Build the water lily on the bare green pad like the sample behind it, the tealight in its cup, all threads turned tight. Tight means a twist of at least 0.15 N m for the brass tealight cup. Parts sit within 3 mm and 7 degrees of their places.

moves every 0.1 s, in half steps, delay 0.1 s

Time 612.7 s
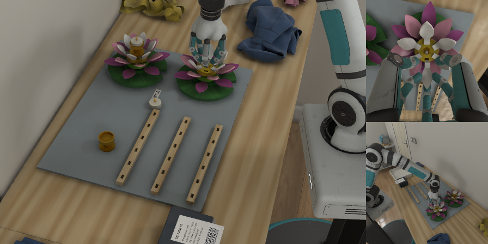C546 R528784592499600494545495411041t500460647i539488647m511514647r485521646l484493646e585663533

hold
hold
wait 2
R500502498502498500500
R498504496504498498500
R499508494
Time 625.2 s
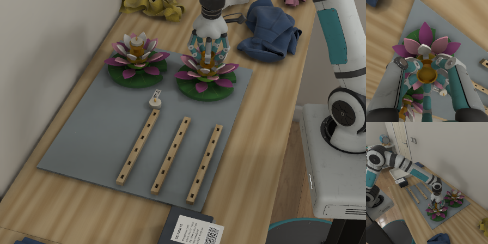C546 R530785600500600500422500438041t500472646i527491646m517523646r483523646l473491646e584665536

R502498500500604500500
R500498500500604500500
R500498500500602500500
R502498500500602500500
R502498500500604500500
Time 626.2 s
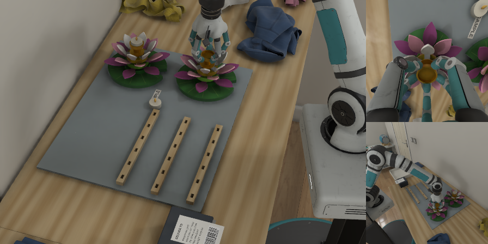C546 R530785600501600500462500593041t500471646i527491646m517523646r483523646l473490646e584665536

R502498498500604502500i492503497r506491496
R502498500500602500500
R500498500500602500500
R500498498500602500500
R502498498500604500500
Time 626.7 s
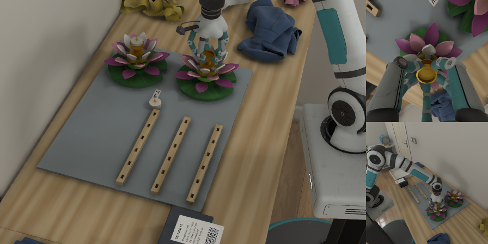C546 R530785600500600500563500578041t500471646i527491646m516523646r483523646l473490646e584665536

R502498500500604500500
R502498500500602500500
R502498498500602500500r507491495l510504495
R500498498502602500500
R500498500502602500500
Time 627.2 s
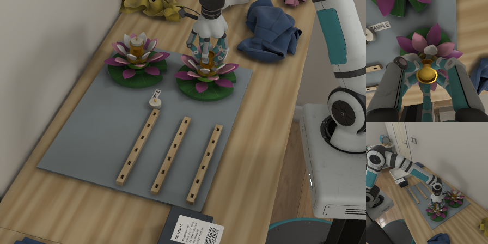C546 R530785600500600499600500491041t500471646i527491646m517523646r483523646l473491646e584665536

R502496500500596502500
R502496500500560502500
R500498500500522500500
hold
hold
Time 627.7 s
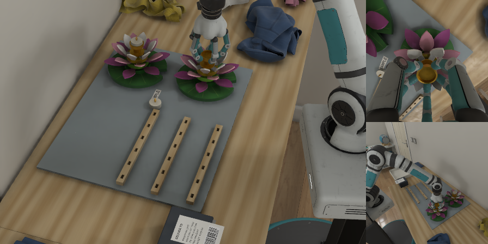C546 R530785600500600500579500439041t500472646i527491646m517523647r483524646l473491646e584665536

Rt500505498i494502498m494493496r505492496l507503497
Rt500502499i498501499m498498499r502497499l502501499
Rt500499500i501500500m500501500r500501500l499500500
hold
R502498498t500499500i501499500m501500500r499500500
Rt500499500i501499500m501500500r499500500l499499500
Rt500497500i503499500m502502500r498502500l497499500
Rt500497500m502503500l497499500
Rl498499500
Rt500498500i502499500m501502500l498499500
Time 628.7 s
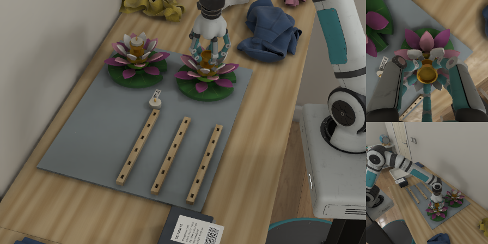C546 R530785600500600500580500439049t500468646i531490646m519526647r481527646l469490646e584665536

R502498500500492500500r499501500
R502496500500456500500t500498501
R502496498500418500500i501500501l499500501
R502496498500402500500
R502498500500398500500
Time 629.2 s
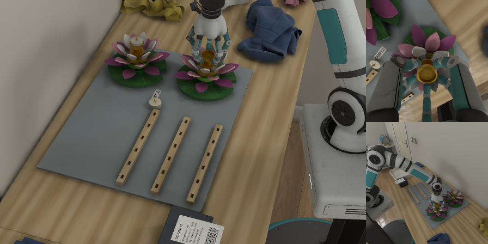C546 R530785600500600499597500477054t500465647i533489646m520528647r480528646l467489646e584665536

R502498500500398500500
R502498498500398500500
R502498498500396502500
R502498500500396502500
R502498500500398500500
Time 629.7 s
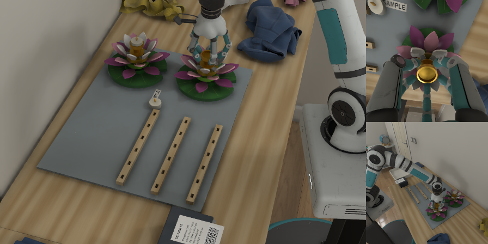C546 R530785600500600500573500568054t500465647i533489647m520528647r480528646l467489647e584665536

R502498500500398500500
R500498498500398500500
R502498498500398500500
R502498500500396500500
R502498500500396500500
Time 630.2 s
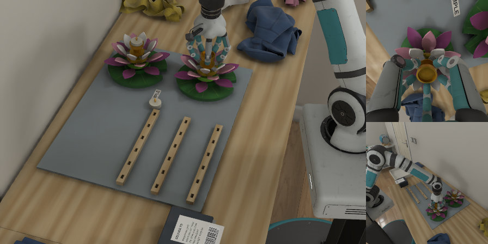C546 R530784600500600500485500599054t500465647i533489647m520528647r480528646l467489647e584665536

R502498498500398500500
R502498498500398500500
R502498500500398500500
R502498500500398500500
R502498498500398500500
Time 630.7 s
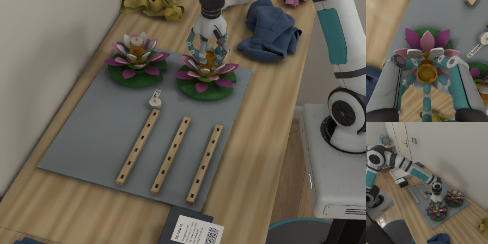C546 R530784600500600500414500552054t500465647i533489647m520528647r480528646l467489647e584665536

R502498498500396500500
R502498500500396500500
R502498500500398500500
R502498498500398500500
R500498498500398502500
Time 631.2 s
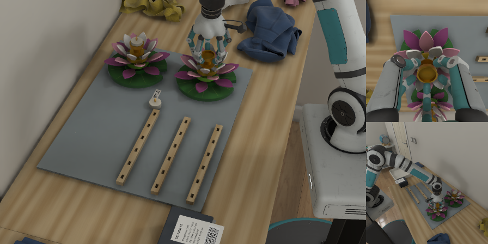C546 R530784600500600500414500449054t500465647i533489647m520528647r480528646l467489647e584665536

R500498500500398502500
R502498500500396500500
R502498498502396500500
R502498498502398500500
R502498498500398500500
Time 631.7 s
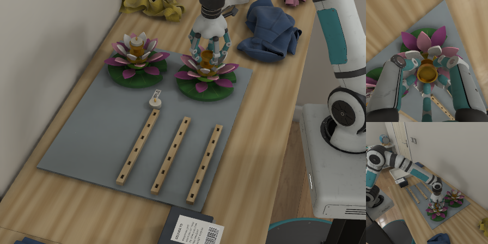C546 R529784600500600500494500400054t500465647i533489647m520528647r480528646l467489647e584665536

R502498500500404500500
R502498500500440500500
hold
hold
hold
